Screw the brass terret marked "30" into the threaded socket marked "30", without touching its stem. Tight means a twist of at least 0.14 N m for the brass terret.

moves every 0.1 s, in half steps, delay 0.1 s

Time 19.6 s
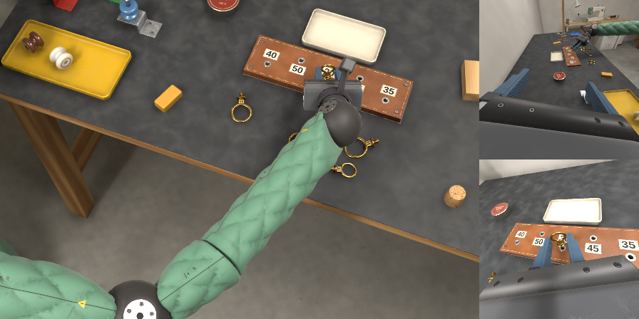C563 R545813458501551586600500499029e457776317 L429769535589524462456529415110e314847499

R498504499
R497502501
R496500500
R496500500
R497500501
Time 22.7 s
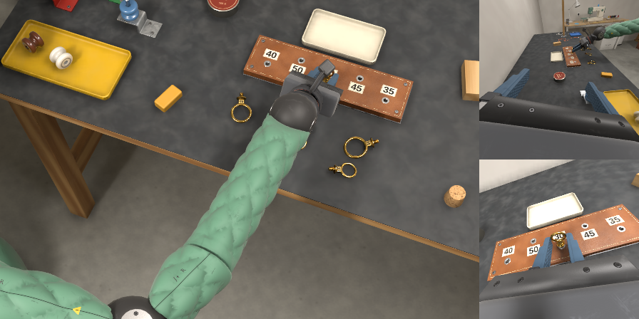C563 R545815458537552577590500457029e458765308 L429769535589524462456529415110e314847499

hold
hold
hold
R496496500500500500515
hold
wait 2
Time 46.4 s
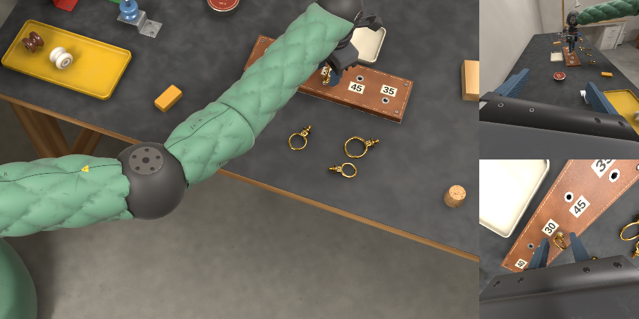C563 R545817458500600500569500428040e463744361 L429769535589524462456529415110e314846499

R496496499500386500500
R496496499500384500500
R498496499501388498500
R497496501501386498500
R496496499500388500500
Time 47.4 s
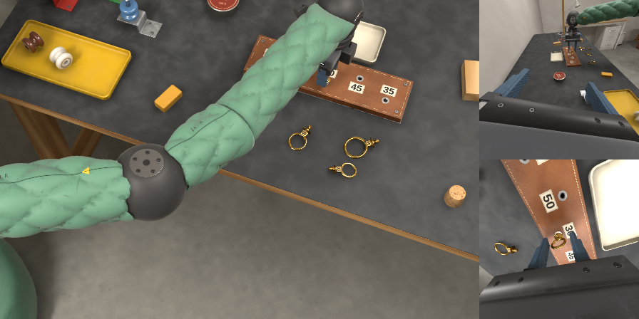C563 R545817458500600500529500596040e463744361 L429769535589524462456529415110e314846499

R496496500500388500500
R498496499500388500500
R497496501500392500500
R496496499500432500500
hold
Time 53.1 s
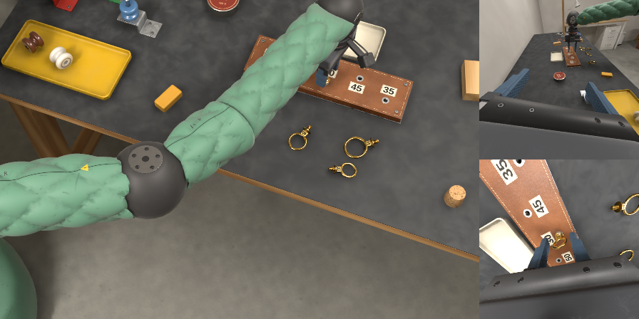C563 R545817458500600500462500407040e463743361 L429769535589524462456529415110e315847499

R496496499500386500500
R496496499500386500500
R498496499500388500500e491506533
R498496499500386500500
R496494500501388498500
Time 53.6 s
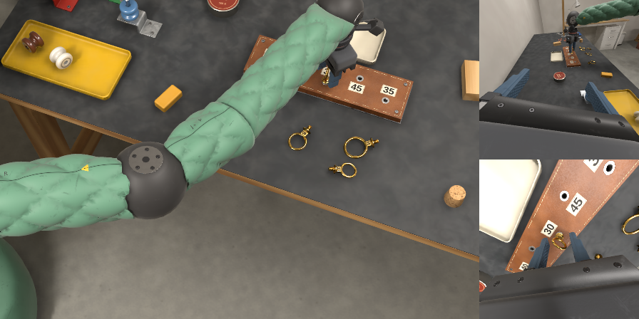C563 R545817458500600500561500421040e463743361 L429769535589524462456529415110e314846499

R496498500501386498500
R498496499500386500500
R498496499500386500500
R496498499500386500500
R496498499500386500500
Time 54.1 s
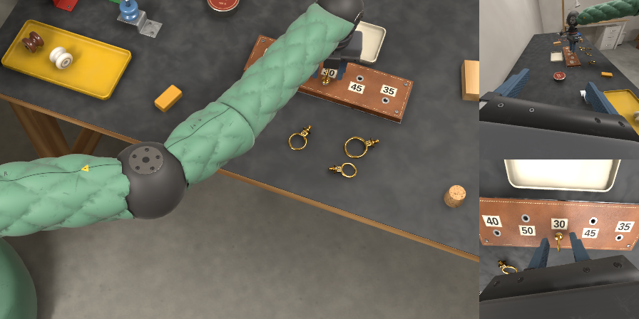C563 R545817458500600500599500513040e463744361 L429769535589524462456529415110e314846499

R496496499500386500500
R496494499501386498500
R496496499501388498500
R498496499500388500500
R498496499498388499500
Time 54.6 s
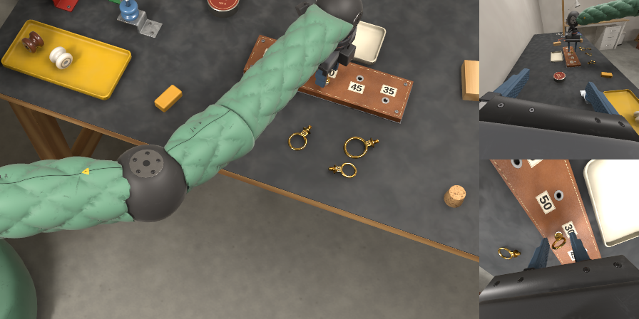C563 R545817458500600501540499592040e463744360 L429769535589524462456529415110e314846499

R497496501498386499500
R496496500500386500500
R496494499500386500500
R496496499500394500500
R498496499500434500500
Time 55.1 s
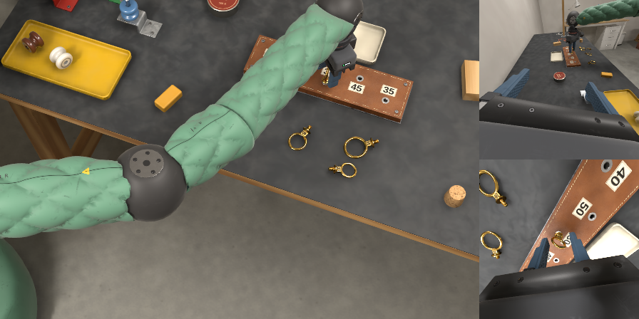C563 R545817458500600500442500581040e463745361 L429769535589524462456529415110e314846499

R498496499500474500500
hold
R496496500500500500460
hold
hold
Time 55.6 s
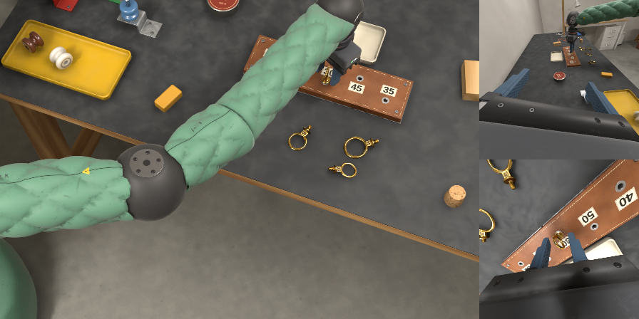C563 R545817458500600500433499574015e463745361 L429769535589524462456529415110e314846499

hold
hold
hold
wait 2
R496496500500546500500
R496496500500592500500
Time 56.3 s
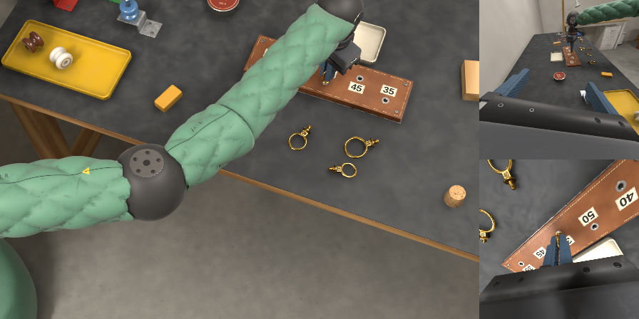C563 R545817458500600500435500576004e463745361 L429769535589524462456529415110e314846499

R496496500500612500500
R496496500500614500500e495504535
R496496500500616500500
R496496500500616500500
R497496501500614500500
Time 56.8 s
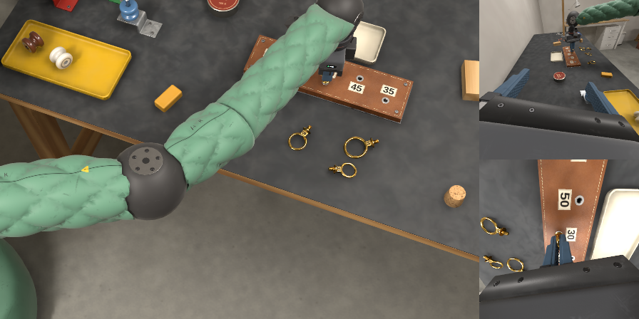C563 R545817458500600500532500595004e463744361 L429769535589524462456529415110e315847499

R497496503500612500500
R497496503501614498500
R497496503501614498500
R497496503500614500500
R497496503500614500500
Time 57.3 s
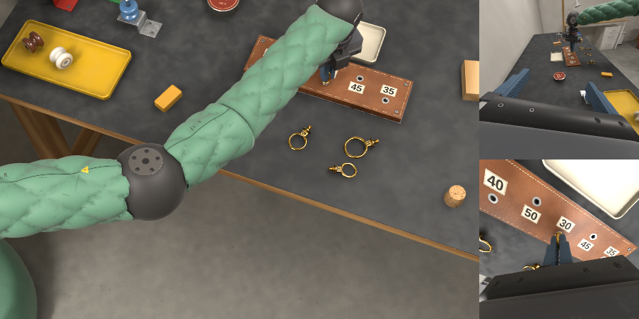C563 R545818457500600500598500521004e463744361 L429769535589524462456529415110e315847499

R497496503500614500500
R499496504500612500500
R499496504500614500500
R499496504501612498500
R499496502501614498500
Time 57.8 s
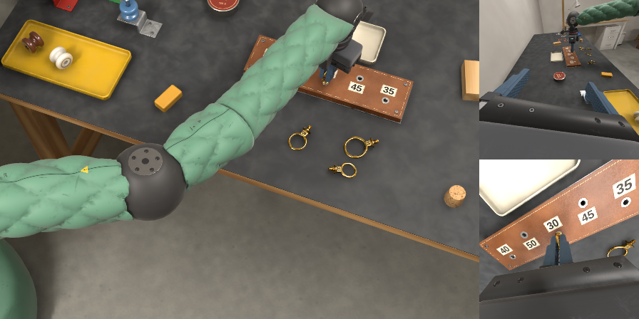C563 R545818458500600500567500426004e463744361 L429769535589524462456529415110e315847499

R499496502500614500500
R499496502500614500500
R499496502501614498500e495502535
R499496502501612498500
R499496502500612500500
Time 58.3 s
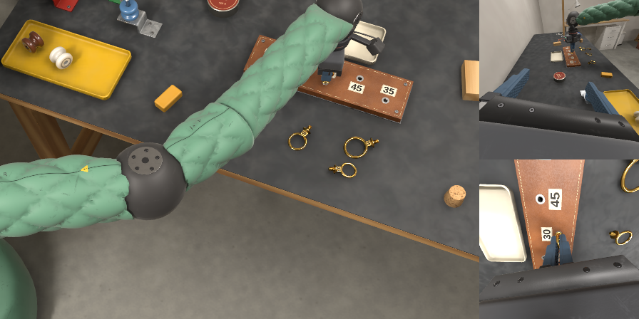C563 R544818458500600500471500404004e463742361 L429769535589524462456529415110e314846499

R499496502500616500500
R499496502501616498500
R500496500501614498500
R498496499500614500500
R498496499500614500500
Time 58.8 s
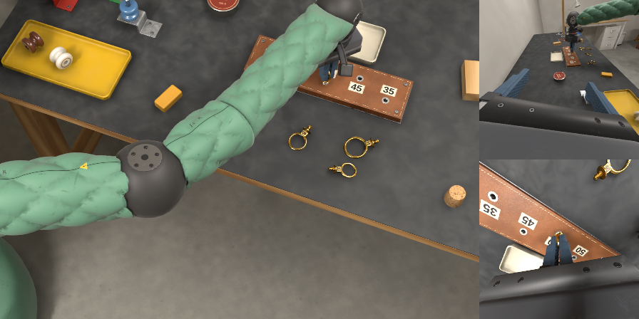C563 R545818458500600500403500477004e463742361 L429769535589524462456529415110e314846499

R498496499500606500536
R498496499500570500500
hold
hold
hold
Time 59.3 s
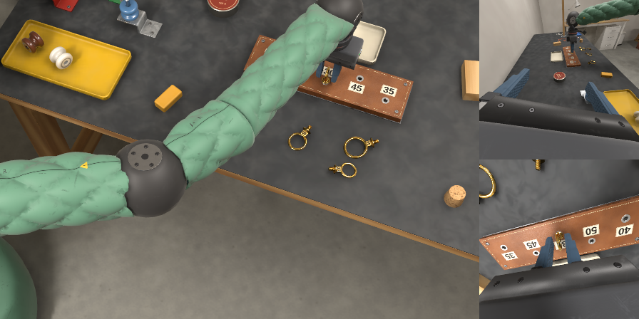C563 R545818458500600500407500538041e463742361 L429769535589524462456529415110e314846499

hold
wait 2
R496496500500454500500
R496496500500408500500
R498496499501388498500
R498496499501388498500
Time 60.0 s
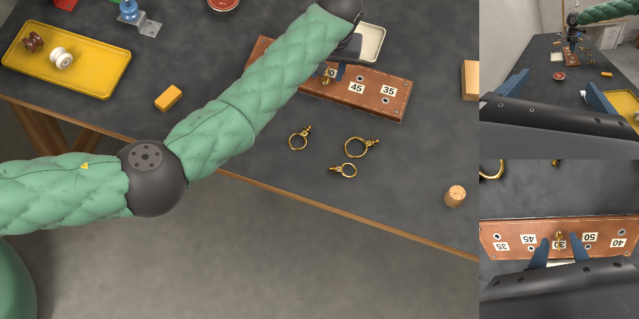C563 R545818458500600500400500506040e463743361 L429769535589524462456529415110e314846499

R496496499500386500500
R496496499500388500500
R498496499500384500500
R498496499501388498500
R496496500501386498500
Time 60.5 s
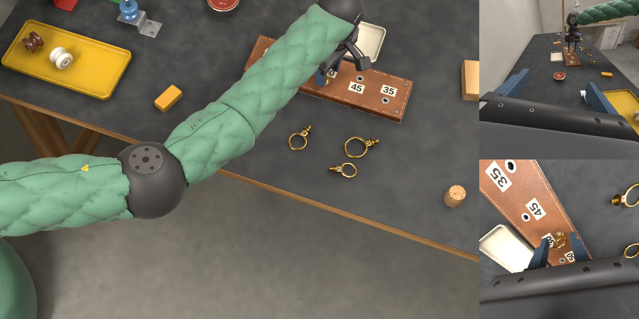C563 R545818458499600500453500412040e463744361 L429769535589524462456529415110e314846499

R496496499499384497500
R496496499498386499500
R496496499500388500500
R496496500500386500500
R498496499500388500500
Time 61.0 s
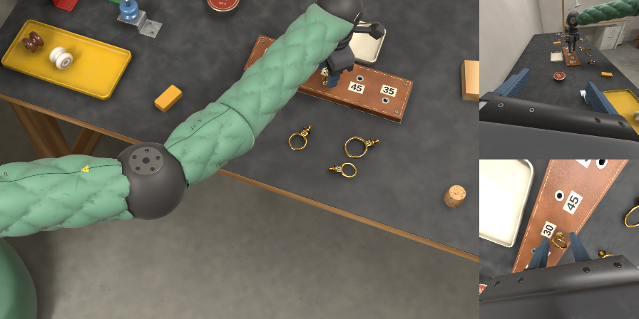C563 R545818458500600500553500415040e463744361 L429769535589524462456529415110e314846499

R498496499500388500500
R496496499500388500500
R496494500500388500500e492506531
R498494499500386500500
R498494499500386500500
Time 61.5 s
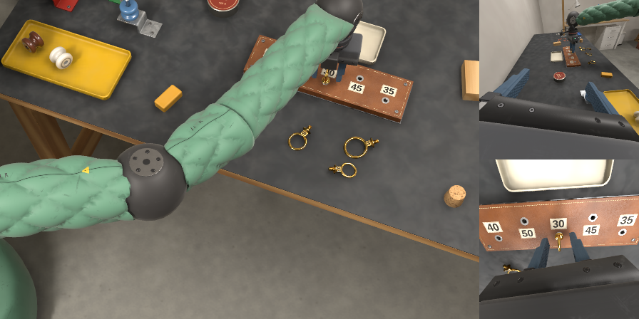C563 R545818458500600500600500492040e463744361 L429769535589524462456529415110e314846499

R496498499500388500500
R496496500500388500500
R496496499500388500500
R498496499500388500500
R498496499500388500500
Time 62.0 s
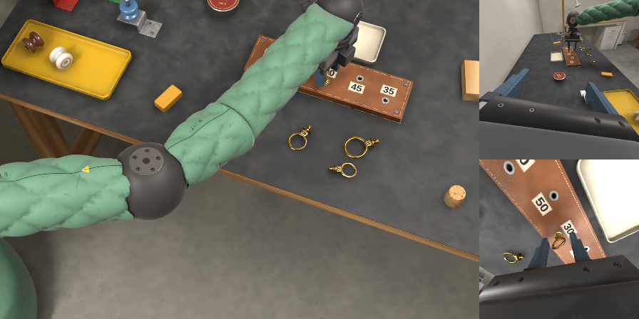C563 R545818458500600500549500587040e463744361 L429769535589524462456529415110e314846499

R496494500500386500500
R496494499500386500500
R498496499501386498500
R498496499501394498500
R496496499500434500500
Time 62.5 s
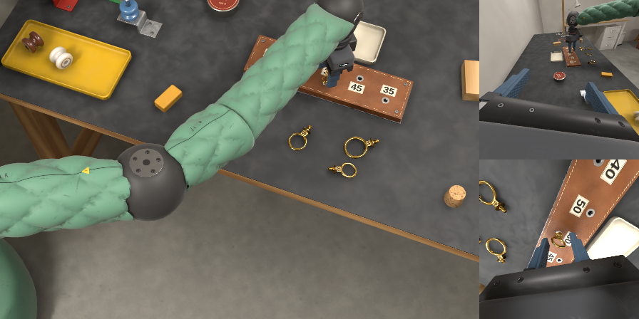C563 R545817458500600500458500591040e463745361 L429769535589524462456529415110e314846499

R496496499500476500500
hold
R498496499500500500460
hold
hold
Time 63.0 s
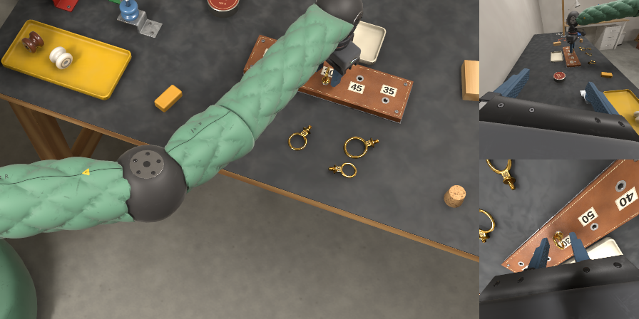C563 R545817458500600501433500574040e463745360 L429769535589524462456529415110e314846499

hold
hold
hold
hold
hold
R496496500500546500500
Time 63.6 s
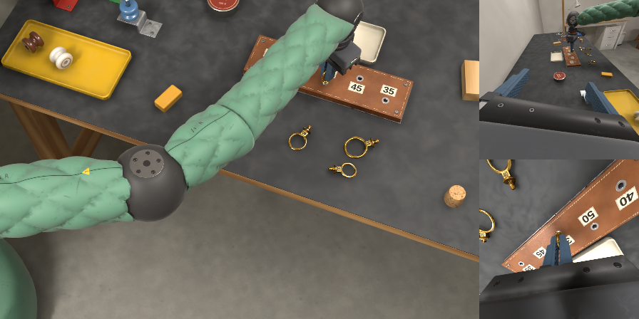C563 R545817458500600500433500574004e463745361 L429769535589524462456529415110e314846499

R496496500500592500500
R496496500500610500500
R496496500500612500500
R496496500500612500500e493504534
R496496500500612500500
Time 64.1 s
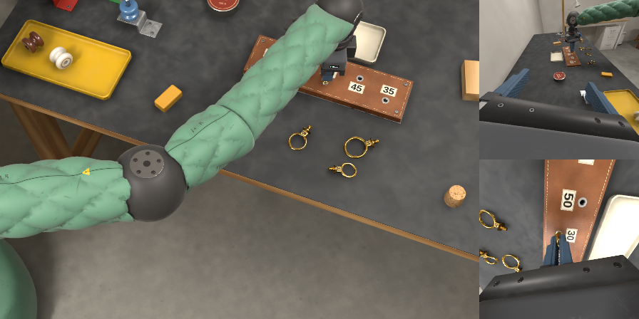C563 R545817458500600500522500598004e463744361 L429769535589524462456529415110e314846499

R496496500500614500500
R495496502502614501500
R497496503502614501500
R497496503500614500500
R497496503500614500500
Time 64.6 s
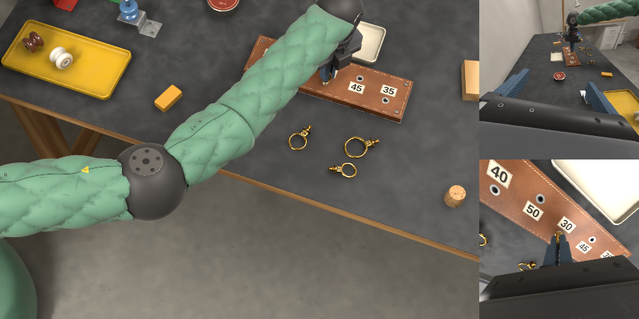C563 R545818457500600500595500530004e463744361 L429769535589524462456529415110e314846499

R497496503501612498500
R499496504501616498500
R499496504503612499500
R499496504501612498500
R499496504501612498500
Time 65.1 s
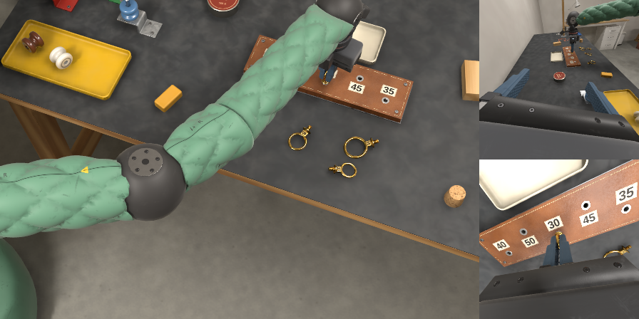C563 R544818457500600500575500433004e463744361 L429769535589524462456529415110e314846499

R499496504503614499500
R499496502501612498500e496506533
R501496503501614498500
R501496503501612498500
R501496503501614498500
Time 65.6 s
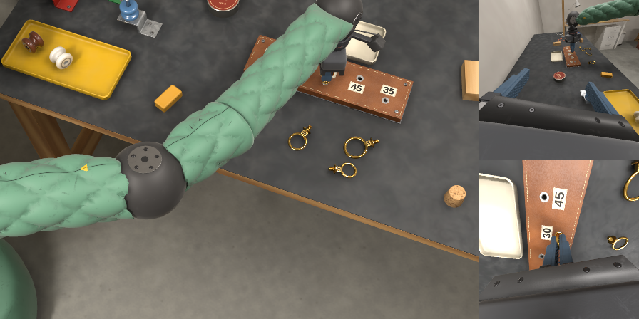C563 R544818458500600500480500402004e463743361 L429769535589524462456529415110e315847499

R499496502501614498500
R500496500501614498500
R500496500500612500500
R500496500500614500500
R500496500501614498500
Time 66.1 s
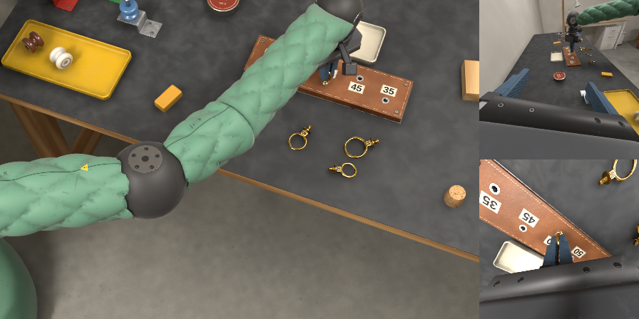C563 R545818458500600500406500467004e463743361 L429769535589524462456529415110e315847499

R498496499500614500500e492502531
R498496499500606500536
R498496499500566500500
R498496499500528500500
hold
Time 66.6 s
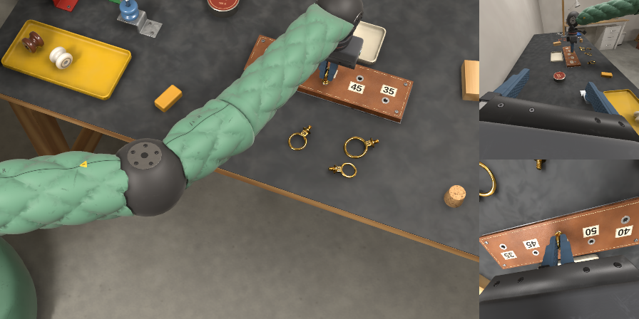C563 R545818458500600500407500538029e463742361 L429769535589524462456529415110e314846499

hold
R496494499
hold
hold
hold
R496496500500454500500
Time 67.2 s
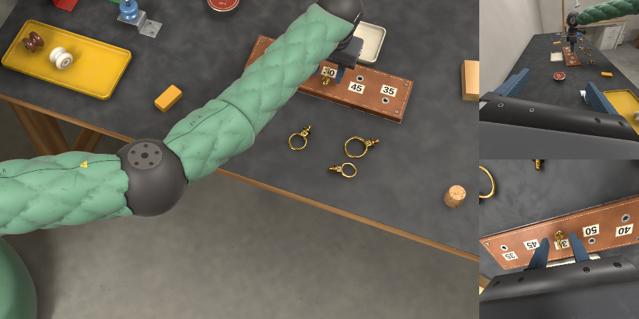C563 R545818458500600500407500538040e463742361 L429769535589524462456529415110e314846499

R496496499500406500500
R496496499501386498500
R498496499501386498500
R498496499500386500500
R496496499498388499500
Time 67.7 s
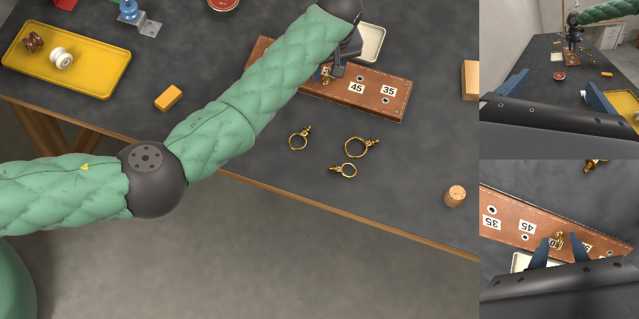C563 R545818458500600501407500464040e463742361 L429769535589524462456529415110e314846499

R496498500501386498500
R496496500501386498500
R498496499500386500500
R498496499500388500500
R496498499500386500500
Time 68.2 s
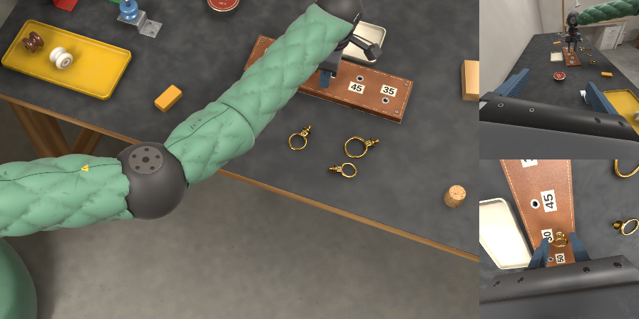C563 R545818458500600500493500400040e463743361 L429769535589524462456529415110e314846499

R496496499501386498500
R496496499501384498500
R498496499500386500500
R498496499498386499500
R496496500500386500500
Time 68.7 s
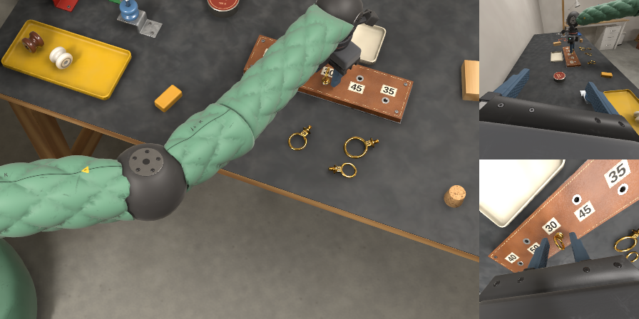C563 R545818458500600500583500444040e463744361 L429769535589524462456529415110e314846499

R496496500500386500500
R496496499500386500500
R498494499501386498500
R498494499501386498500
R496496499500386500500
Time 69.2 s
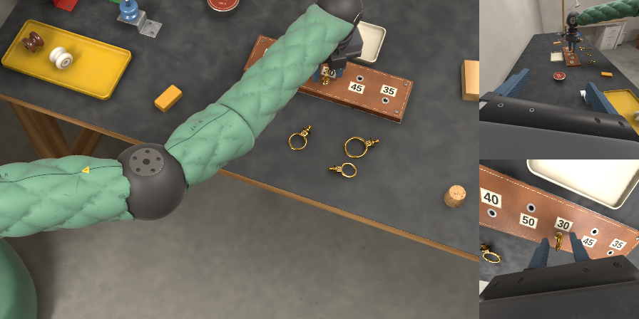C563 R545818458500600500590500543040e463745360 L429769535589524462456529415110e314846499

R496496499500386500500
R498496499500386500500
R498496499500386500500
R496496500498384499500
R496496500498386499500
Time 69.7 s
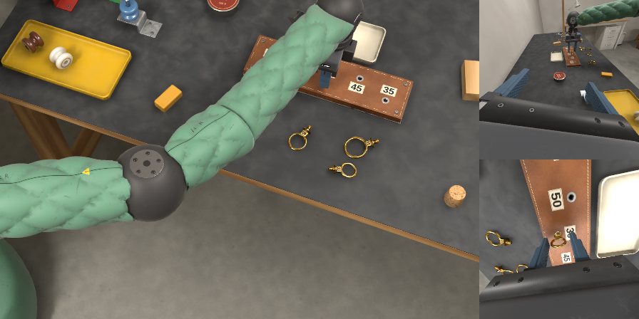C563 R545818458500600500519500598040e463745361 L429769535589524462456529415110e314846499

R498496499500388500500
R498496499500394500500
R496496499500434500500
R496496500500476500500
hold
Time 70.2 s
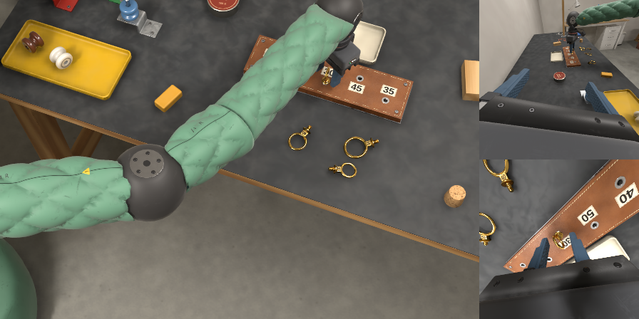C563 R545818458500600500434500575040e463745361 L429769535589524462456529415110e314846499

R497496501500500500460
hold
R496496499
hold
hold
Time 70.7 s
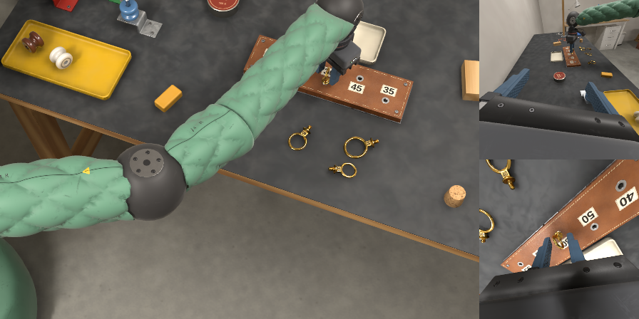C563 R545818458500600500433500574020e463745361 L429769535589524462456529415110e314846499

hold
hold
hold
R496494500500546500500e494504532
R496496500500592500500
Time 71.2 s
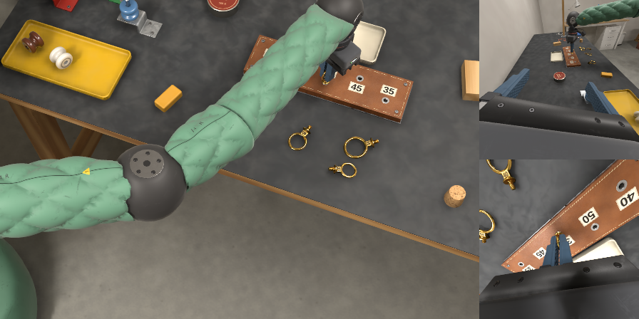C563 R545818458500600500435500576004e463745361 L429769535589524462456529415110e314846499

R496496500500614500500
R496496500501612498500
R496496500500614500500
R496496500500614500500
R497496501501612498500
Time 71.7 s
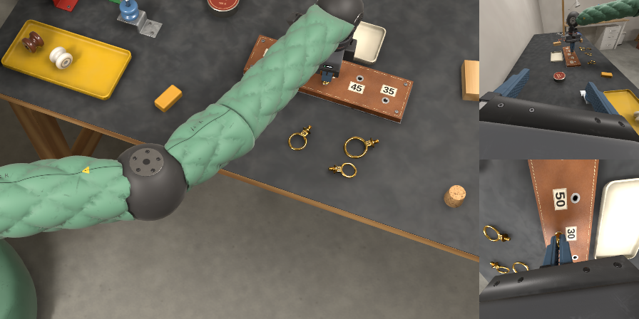C563 R545818458500600500532500595004e463744361 L429769535589524462456529415110e315847499

R497496503500614500500
R497496503500614500500
R497496503501614498500
R497496503501616498500
R497496503500612500500
